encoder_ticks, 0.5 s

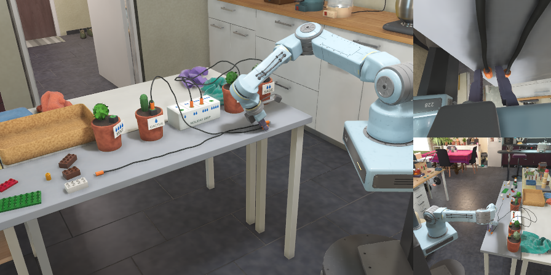R joints 61 80 68 107 138 -114 -128, 450 -201 775, -41 -21 -89, 46 -89 0, 22. Torso joints 507. Base. Camera 537 1239 1484, 8 -88 -46, -100 -7 -4
2744,2964,2824,3261,3621,750,593,22,507,0,0,2048

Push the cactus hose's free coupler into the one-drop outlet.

2744,2965,2823,3261,3619,750,593,0,507,0,0,2048
